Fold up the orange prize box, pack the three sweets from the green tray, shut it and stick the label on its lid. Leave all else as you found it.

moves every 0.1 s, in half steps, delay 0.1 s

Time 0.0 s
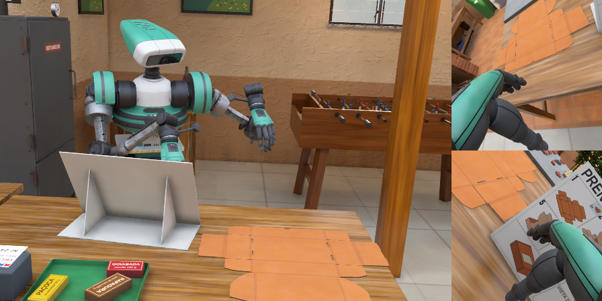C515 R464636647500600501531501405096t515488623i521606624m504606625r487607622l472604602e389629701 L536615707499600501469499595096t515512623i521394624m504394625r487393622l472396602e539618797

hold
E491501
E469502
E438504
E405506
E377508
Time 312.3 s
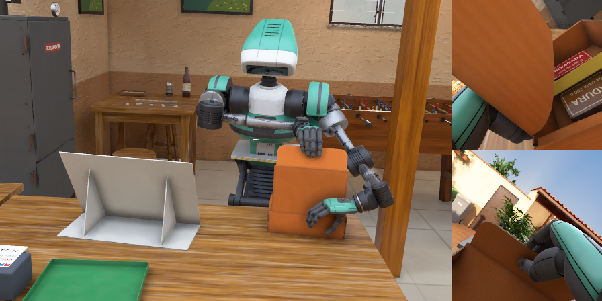C515 R576601625502561421502421439000t516541623i522553625m502551625r487550621l473551609e489586690 L584657613457590508590544493050t515486625i521421626m504420626r487420622l473418609e628622686

R496524519475504499500e501552506 Lt500501500
R495524517481502498500t500534482i497479490l504496498e501544506
hold
hold
R493510495m503489494l501498499
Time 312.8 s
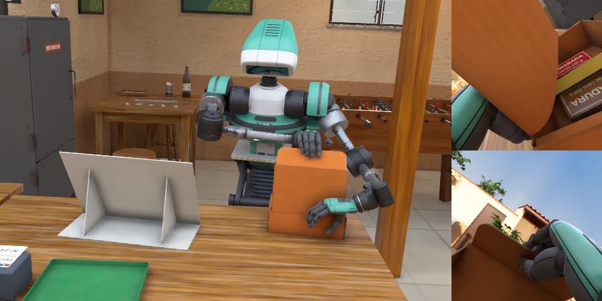C515 R577603630502545411502411455000t516541623i522553626m502551625r487550621l474551609e490595691 L584657613457590508590544493051t515486625i521421626m504420626r487420622l473418609e628622686

hold
hold
hold
L499502496t500500499
hold
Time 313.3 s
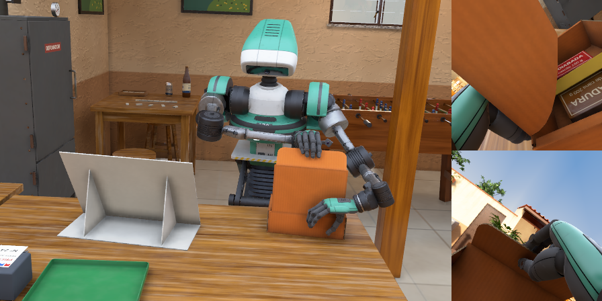C515 R577603630502545411502411455000t516541623i523553626m504551625r487550621l474552609e489595691 L584657613457590508590544493051t515486625i521421626m504420626r487420622l473418609e628622686

L498500498
Rt499533482i496479489r502492496l500497499
Lt500500501
R495510497500504498500t498530484i497482491m500490494
R501518504498508498500t496525488i497485493m500491495r502493497e516526507
R506524511498512500500t496521490i498487494m501492496e527544511
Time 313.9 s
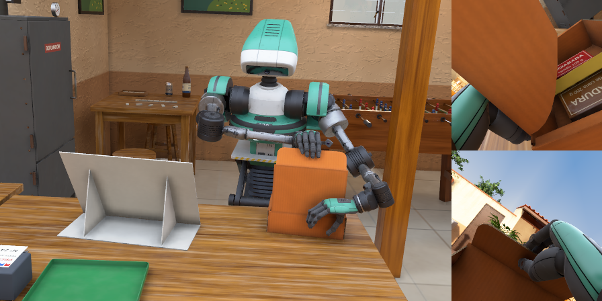C515 R577604630501544410501410456000t515541623i521553625m503552625r487550621l473552609e490595691 L584657613457590507590544493051t515486625i521421626m504420626r487420622l473418609e627622686

R504528511t496518492i500488495e521544512
R502534510502504498500t497513495i500491497m501494497r501495497l501498499e510540510
R501536506t499505498i500497499m499498499r500498499l500501500e505542513
R501542504t500501500i499501500m499500500r500501500l499503501e504548518
R498544502t501500499i499502500m499501500r500502500l499504501e502550520
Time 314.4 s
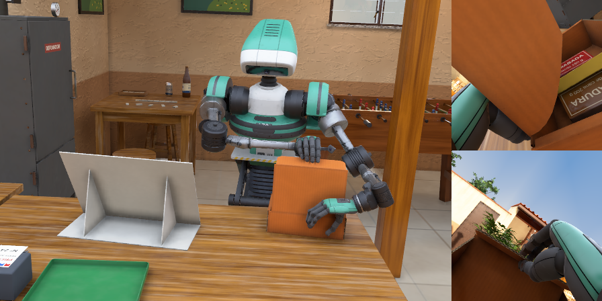C515 R578609634497543410499410457000t514538624i521554625m503554626r487552621l473550608e493605694 L584657613457590507590544493051t515486625i521421626m504420626r487420622l473418609e627622686

R498546500t501500499i499502499m500500499r500501499l500504500e502548520
R497536496t501500499i500500499m500497498r501499499l500503500e501532514
Rt500499499i500503499m500500497r500504499l500506500
Rt501494499i501507499m501503496r501508499l500511500
Rt501493500i501508499m501503497r502509499l500510500
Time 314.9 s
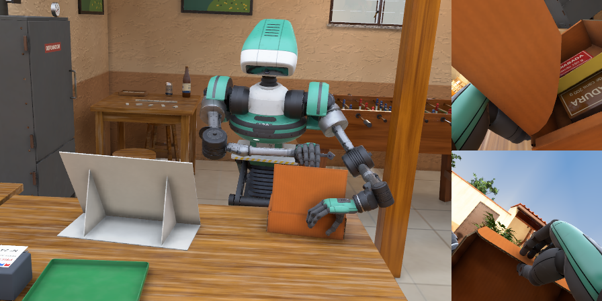C515 R578615635497542409499409458015t514533624i520561626m502565627r486561623l472557609e494613697 L584657613457590507590544493051t515486625i521421626m504420626r487420622l473418609e627622686

Rt501494500i501506499m502500497r501506498l500509500
Rt500499501i501504500m502497498r501502499
Rt500501500i501501500m502495498r500499500
Rm502494498r500498501
Rt500501500i500499500m501493498
R501506506t500498500i500501500m501495498r500501500l500503500 L498500500500506500500
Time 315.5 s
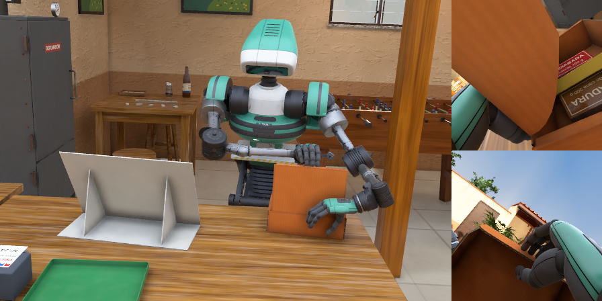C515 R577616635497543410498410457027t515528624i522569625m504570625r488567622l472568609e494614698 L584657613457590507590544493051t515486625i521421626m504420626r487420622l473418609e627622686

R504506518e501526514 L496500501500518500500
R505508532504500501500t500496500i499502501m500497499r500504500l500504500e505544525 L496500501500520500500
R505512544506502501500i499500501e511554534 L498500500500512500500
R507516552508504498500t500496500i499501500m499499500r500503500l500503500e516552536
R507522554508506498500t500498500i500501500m499499500e518552537
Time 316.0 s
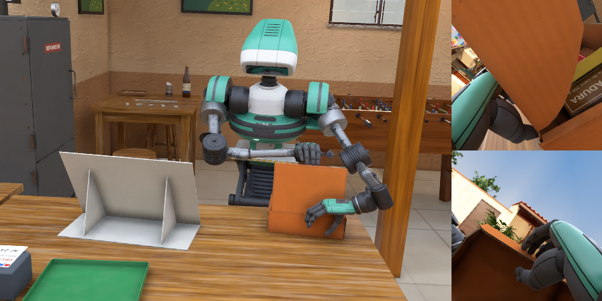C515 R579617641497545411499411455031t515525624i521570626m505570625r488570622l472572609e495621702 L583657613457590512588544483051t515486625i521421626m504420626r487420622l473418609e623618681

R504520540506504501500e515542534
R500512518m499497499
hold
hold
Rm500496499
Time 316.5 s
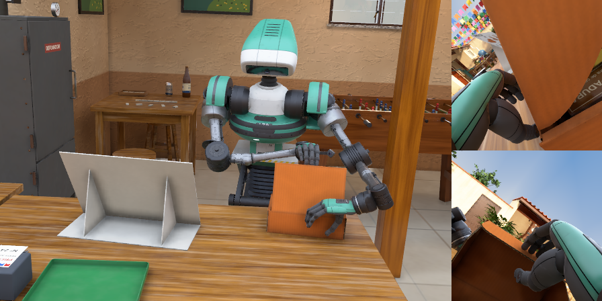C515 R580619650495548412498412452035t515523624i521572626m504573625r488572622l472574609e497629708 L583657613457590512588544483051t515486625i521421626m504420626r487420622l473418609e623618681

hold
hold
Rm500495499 L500498502
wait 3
R503518516504504499500m500495499e510520518
R507532531e518538537
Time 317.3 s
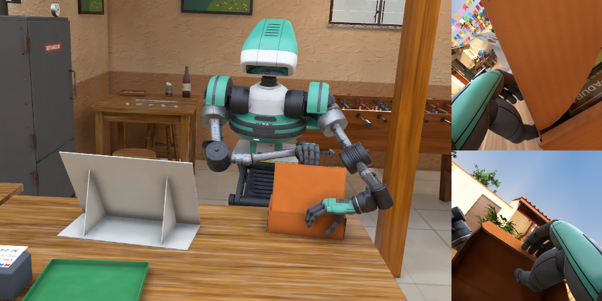C515 R580620650495548412497412452035t515523624i521572626m504572625r488572622l472574609e497629708 L583657613457590512588544483051t515486625i521421626m504420626r487420622l473418609e623618681

R508538539506506499500m500494500e520544547
R508540537506506501500e520540549
R507542535506506501500e521538551
R505540532508506498500m500496499e519534549
R502528518e513522532
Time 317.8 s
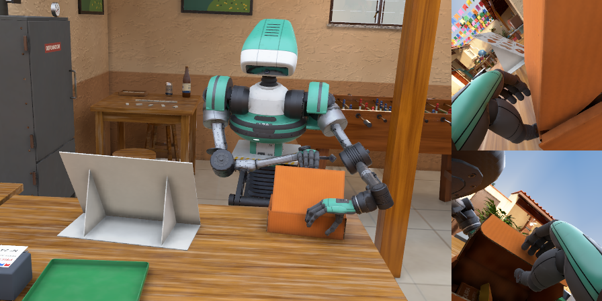C515 R582629661491551415494414449033t515523624i521572626m504569626r488572622l472574609e503639719 L583657613457590512588544483051t515486625i521421626m504420626r487420622l473418609e623618681

Rm500498499
R498504498502502502500m500499499
hold
Rm500501500
R500506498
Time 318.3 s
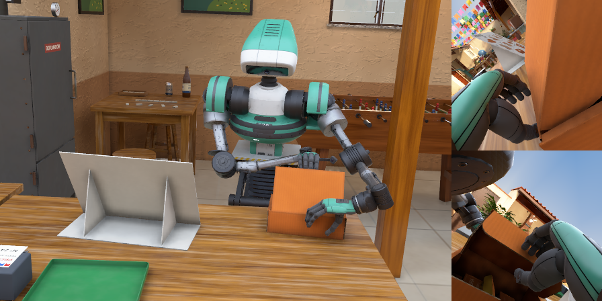C515 R582632662489553416494415447033t515523624i521572626m504569624r488572622l472574609e504641723 L583657613457590512588544483051t515486625i521421626m504420626r487420622l473418609e623618681

R498518488502500500500m500501501 L499500504
R496532480504500499500 L499500506500502500500
R497542484508500498500m501500501
R499546494510500498500
R498546500510500500500m500501500 L498500500
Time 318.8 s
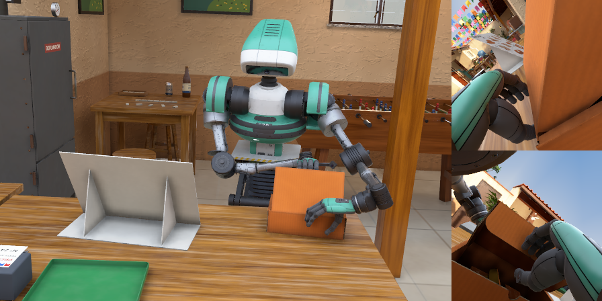C515 R582638660490556418493417445034t515523624i521572626m504570626r488572622l472574609e504642724 L583657614458590512588544482051t515486625i521421626m504420626r487420622l473418609e624619682

R501540506508500498500
R502524508506500499500
Rt501495501
Rt501490502
Rt501488502
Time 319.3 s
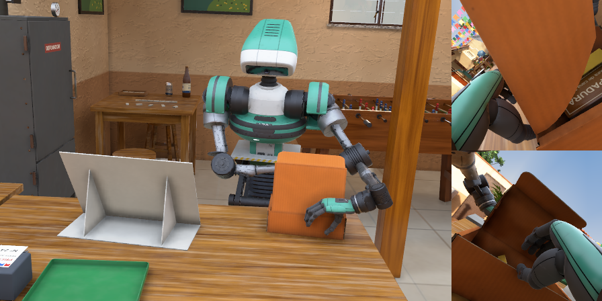C515 R582645661490560421492420440026t515531623i521572626m504571625r488572622l472574609e504644727 L583657614458590512588544482051t515486625i521421626m504420626r487420622l473418609e624619682

R500496500502498500500t501486503
R495460505508488500500t501484503e477496486 L494500499
R492418512515476501500t500484502e461492478 L487500497
R488394513516470501500t500497500e459478462 L484498499
R487390507518472500500t500503499i500502500m500502500r500502500l500502500e466456438 L483498506500498500500
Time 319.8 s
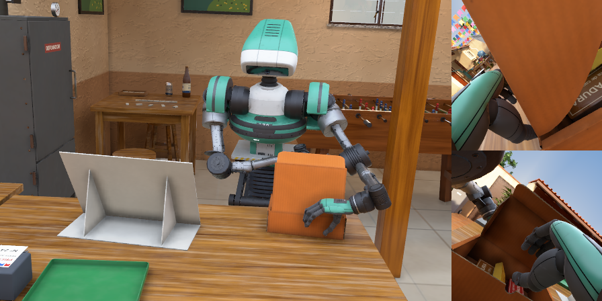C515 R581634663499566425500425434041t515515625i521572626m504571625r488572622l472574609e500643724 L581657614457590513588544482051t515486625i521421626m504420626r487420622l473418609e623619682

R489390496523478501500t500504499i500503500m500503500r500503500l500503500e481434420 L484500512500496500500
R489392488527484502500m500503500r500503500l500503500e496418415 L488500511
R490394484531486504500t499499500i500503500m500504500r500504500l500504500e506408419
R491400475532488506500m500502500e508402429 L498500502
R491418457532490508500t500495500i500504500m500504500r500505500l501505500e505406444
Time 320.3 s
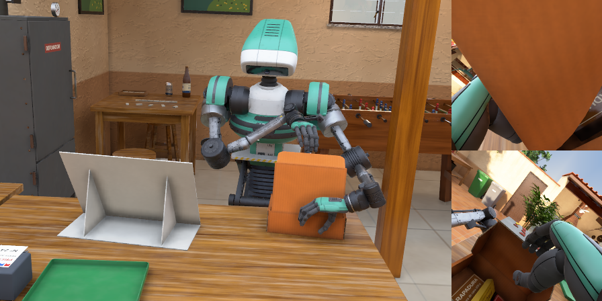C515 R579605661510582444515443419042t515519625i521575626m504576625r487576622l472578609e495625704 L578657616458590512588544484051t515486625i521421626m504420626r487420622l473418609e624622684

R488444435534492507500t500498500i500502500m500501500r500501500l501501500e497414456
R488476415534496505500t500494500i500506500m500506500r500505500l500505500e484420464
R489502400530498506500e476422472
R487528400524500505500e472432481
R489548417517500503500e471450490
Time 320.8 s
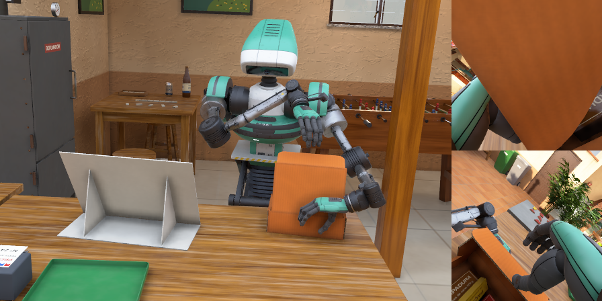C515 R576597641506596471522471407054t515513625i521582626m504582625r487582622l472584609e494601693 L578657616457590512588544484051t515486625i521421626m504420626r487420622l473418609e624622684

R494552460e473472496
R499548506e473488499
R502546528e476496501
R505544532e480496500
R504544530e486504501
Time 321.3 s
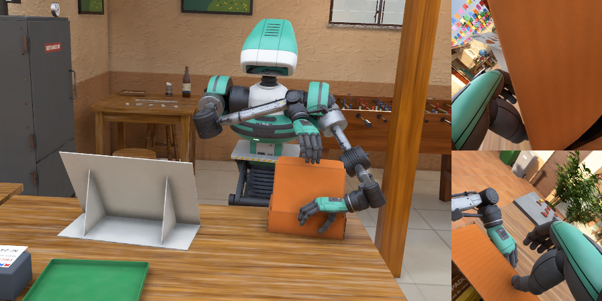C515 R575609637505597476522476406056t515511625i521582626m504582625r487582622l472584609e487593691 L578657616457590512588544484051t515486625i521421626m504420626r487420622l473418609e624622684

R504542528
R501528516
hold
R500506498
Rt499502500
R500504498500500500500t499503500
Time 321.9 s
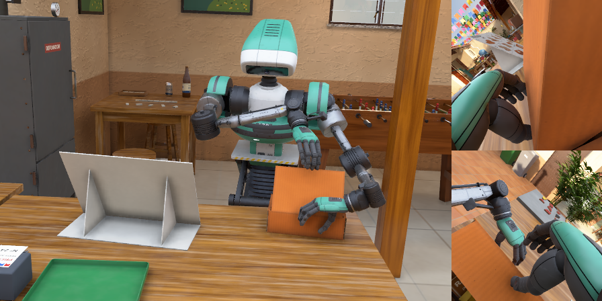C515 R576615643505597477522476405058t516510625i521582626m504582625r487582622l472584609e485594691 L578657616457590512588544484051t515486625i521421626m504420626r487420622l473418609e624622684

hold
Rt499503499 L500500498
Rt499504499
R499504496 L500500498
Rt499503500
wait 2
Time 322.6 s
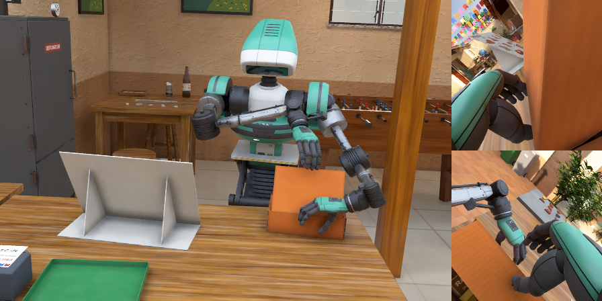C515 R576615643505597477522476405056t515511624i521582626m504582625r487582622l472584609e485594691 L578657616457590512588544484051t515486625i521421626m504420626r487420622l473418609e624622684

R501520514
R503536532498502500500
R504542538498504500500
R504540540498504500500t499502501i500498500m500498500r500499500l500499500
R506538540498504498500t500500501
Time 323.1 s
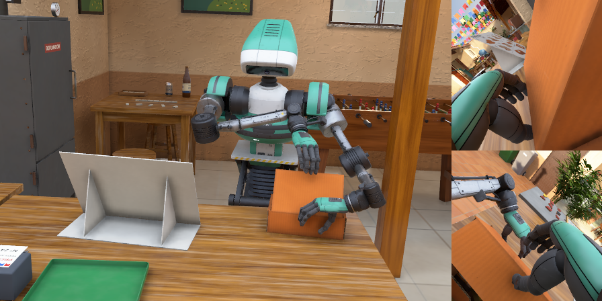C515 R577621649505597476520475405054t515514624i521582626m504582625r487582622l472584609e485597692 L578657616457590512588544484051t515486625i521421626m504420626r487420622l473418609e624622684

R506536538
R503524524500502500500
hold
Rt500499500
R500500500
R500500500498500500500t500502500i500497500m500497500r500497500l500497500e498494498
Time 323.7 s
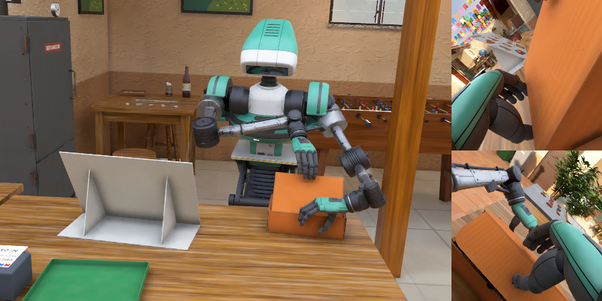C515 R577627655505597475518475405052t515513625i521580626m504581625r487582622l472583609e486602693 L578657616457590512588544484051t515486625i521421626m504420626r487420622l473418609e624622684

R499506504485502497500t500504500i500498500m500498500e494496501
R497514505470506494500t501513498i500494499m500496499r500494500l500494500
R495518507464508493500t502524495i500488498m500494498
R495518505462508496500t503527494i500486498m500492499r500495500l501495500
R496518501464508495500m500493499r500495500l501495500
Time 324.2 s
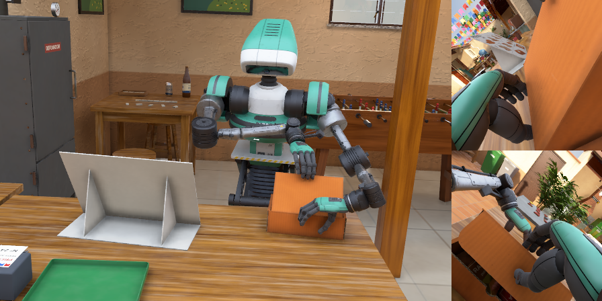C515 R577630656506589455513455412034t516526623i521574625m504575624r487576622l472577609e484602694 L578657616457590512588544484051t515486625i521421626m504420626r487420622l473418609e624621684

R496520499464508495500t500511498m500495500e510508500
R494520499465508497500t499501500i499495499m500498500r500494500l500495500
R496520499467508497500t499494502i499498500m500501501r500496500e513522505
R495514497479506498500t499493502m500502501e508520509
R497508496492502500500i500501500e501510504
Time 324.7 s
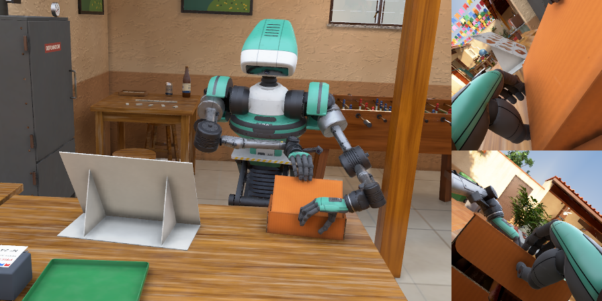C515 R576633656505571430505430429023t517531622i521569625m504570624r488568622l473571609e487606694 L578657616457590512588544484051t515486625i521421626m504420626r487420622l473418609e624622684

hold
hold
Rt499500500
R497504496498500500500t498496501i500500501m500499500r500503500l500502500
R498514500490500502500t498495501e502518508
R499526506480500504500t498495501r500502500l500502500e505536515
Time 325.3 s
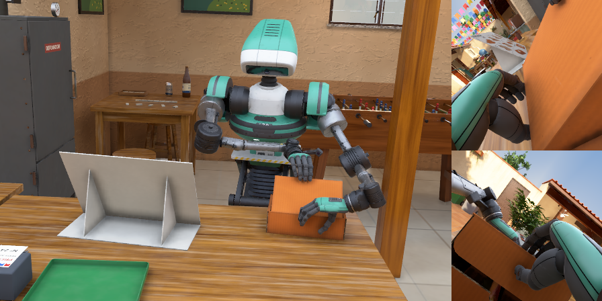C515 R576634656506570428505428431029t517527624i521570625m504571625r488568622l473570609e488607695 L578657616457590512588544484051t515486625i521421626m504420626r487420622l473418609e624622684

R500534510476502503500t498497501e508546521
R500536510476502503500e508544521 Li501499500
R501524506484500503500t498499500e505528513 Li501499500
Rt498500500 Li501499499
Rt498501500i501500500
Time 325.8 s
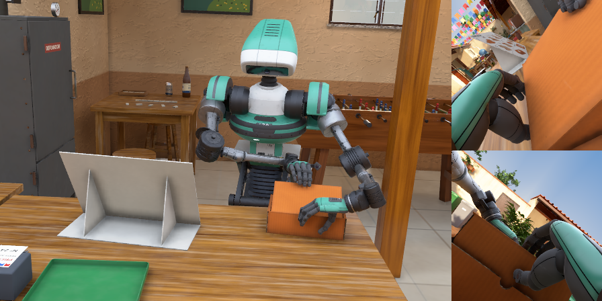C515 R576640658504556417507417444034t515521625i521570626m504570625r487571622l472572609e490617699 L578657616457590512588544484051t515486625i521420626m504420626r487420622l473418609e624622684

R497500496t498502500
hold
R498498498508500498500t498503499e491512508
R498496498518500496500t499500499i500502499m500503500r500502500l500503500e485522515
R498496498520500498500t499500499 Li501499501
R500496498522500497500l500502500
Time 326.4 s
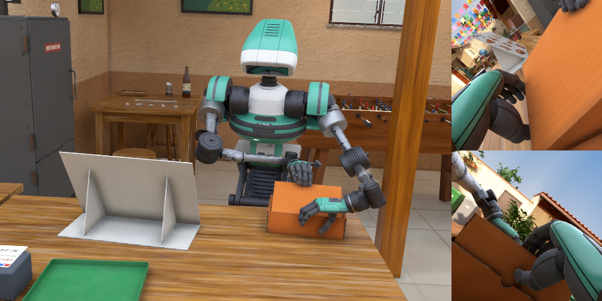C515 R576640659505561421506421439034t515522625i522572626m504570625r487571622l472573609e488619701 L578657615457590512588544484051t515486625i521421625m504420626r487420622l473418609e624622684

R500494500528500498500i499500500
R500494502533500501500t501500500
R500498502535500503500
R501506504536500505500
R501514504537500502500
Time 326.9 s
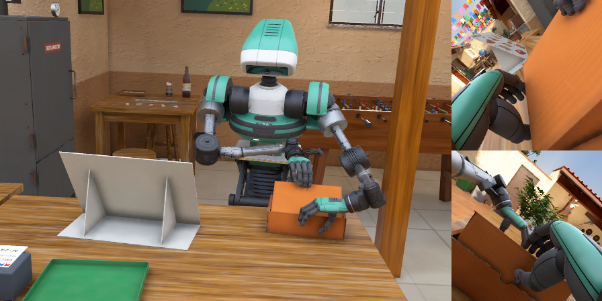C515 R576640659505581441506441420037t515522624i521574625m504573625r487573622l472575609e487621702 L578657615457590512588544484051t515486625i521420626m504420626r487420622l473418609e624622684

R500520502537500502500i500498500m500499500e506504501
R500522500533500503500i500498501
R500524500531500504500m500499501
R500522498529500502500m500499501
R499518496523500501500e503492495
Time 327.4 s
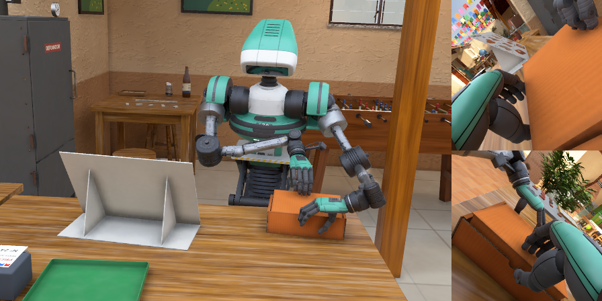C515 R577646661502596470507470405036t515522624i521572626m504572625r487573622l472575609e489622703 L578657615457590512588544484051t515486625i521420626m504420626r487420622l473418609e624622684

R500512498516500501500e499482488
R500508500511500502500i500501500e500482490 Li500501500
R500504500506500501500i500501499e499492494
Rm500500499
hold
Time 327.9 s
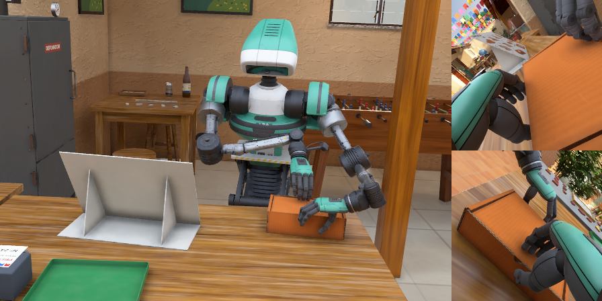C515 R576649661501599484508484402035t515522624i521572626m504572626r487573622l472575609e489619701 L578657616457590512588544484051t515486625i521421626m504420626r487420622l473418609e624622684

hold
R493456497498500498500e492464481 L507462486
R484414491496502499500e486444472 L515424476500498498500i501500500
R463404481492504500500e475452479 L526410486499494496500
R445416473489506498500e459468488 L536422507501490494500t500497500i500503500m500503500r500503500l500504500
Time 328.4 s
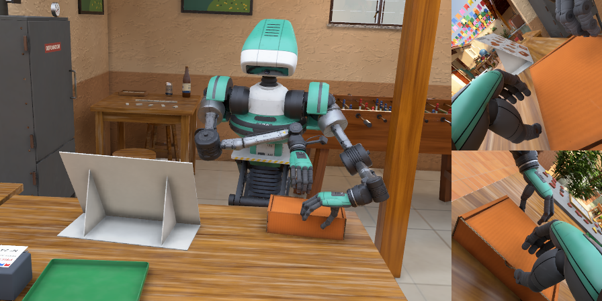C515 R575640660502599483507483402036t515522624i521572625m504572625r487573622l472575609e488613698 L580649613458590512589544484051t515486625i521421626m504420626r487420622l473418609e624618682

R433422465487508497500e448472495 L540448524502484491500t500496500i499502500m500502500r500504500
R429426464485508497500 L540474535501478487500t501486498i499507499m500504499r500506500l500506500
R427430464485508497500 L539486539501474487500t500496500i500504500m500505500r500504500
R427432462485508497500t500502500i500499500m500498500r500498500l500498500 L537488541501474487500t500496500i500503500m500503500r500506500l500505500
R427432462485508497500t500503500m500500501 L537490541503476487500t500488498i500508499m500505499l500504500
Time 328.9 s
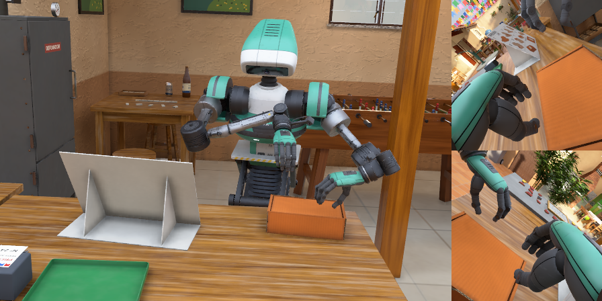C515 R557619650503596471500471404036t515522624i521572625m504572625r487573622l472575609e474606697 L590637619465594506594535500037t516477624i521426625m504424625r488425622l473424609e639620691

R427432462483508497500t501511498i500495499m500498500r500499500e447472511 L537490539503476487500t500497500i500504500m500504500r500504500l500505500
R427432462483508497500t500501500i500501500m500501500e448472513 L539488539501474487500t500497500i500504500m500505500r500504500l500505500
R427434462485508497500t500507499i500497500m500497500e450476517 L539488541501474485500t499500501i500503501m500504501r500505500l500505500
R423438465485508497500t499495501i500501501m500499500e449480521 L537490541503476485500i500504500m500505500r500505500l500505500
R419442466485508497500 L537490539503476487500t500497500i500505500m500505500r500505500l500505500
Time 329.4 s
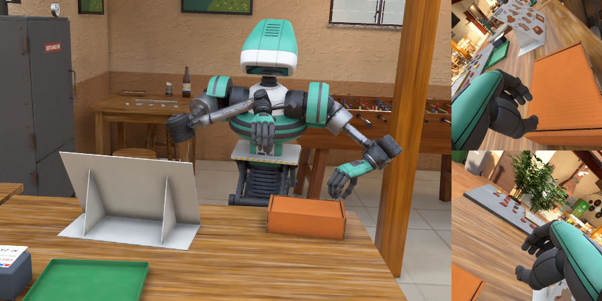C515 R537600639503590457492458410028t515528623i521570625m504571625r487571622l472573609e460599700 L601634629477597501595522524026t515473624i521432625m504431625r488432622l473431609e654619707

R413450467485506497500m500501500 L539490539503476487500t500496500i500506500m500506500r500505500l500505500
R408458468487506497500 L539488539503476485500t500496500m500505500r500505500l500505500
R402466473487506499500 L539488539503476485500i500505500m500505500r500505500l500505500
R399474476487506499500t501501500i500498500m500498500r500498500l500498500e442494553 L536488537501474485500t500496500i500506500m500506500r500505500l500504500
R397482479489506498500t501504500m500499500e443496559 L536488537501474485500t500496500i500506500m500505500r500505500l500504500
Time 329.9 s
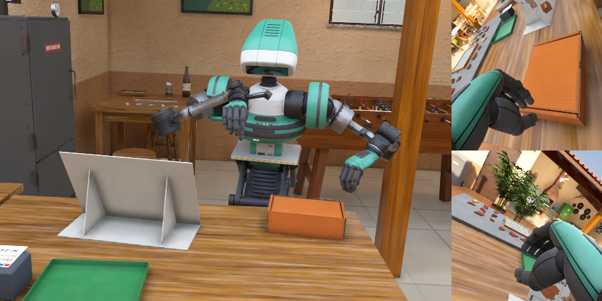C515 R513587630503584446485447417032t514524624i521570625m504571625r487571622l472573609e445597710 L611631640490600499589509545013t515467624i521440626m504439625r488440622l473439609e663615722

R396488481491506498500t500501500m500498500e447498560 L536488535503478485500t500496500i500506500m500506500r500506500l500504500
R396492481491506498500t500504500i500497500e452500563 L523494522502486491500t500496500i500506500m500506500r500506500l500504500
R396496481491504498500t500499500i501500500 Lt500496500m500506500l500505500
R394494481491504498500i500501500 Lt500495500
R394496483491506498500 L500500500t500495500
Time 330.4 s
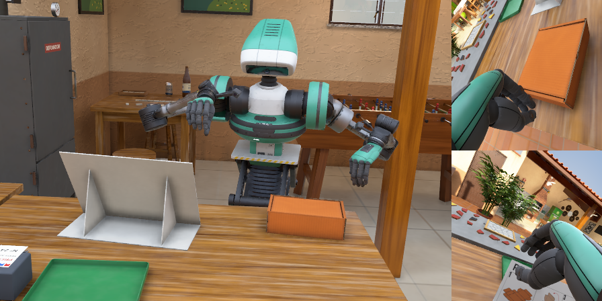C515 R484583624502579439480440422026t515527624i521567625m504568625r488569622l472571609e431596726 L619628647499600499581501559000t515462624i521448626m504448626r487448622l473445609e664617730

R394494483490504500500 Lt500494498i500504498m500502499
R394494483492504500500 Lt501489496i499507497m500503498
R394494483491504498500e480486543 Lt501487495i499509497
R394494481491506498500e485484534 Lt501490497i499506498
R394494481491506498500 Lt501498499i500503499m501500500
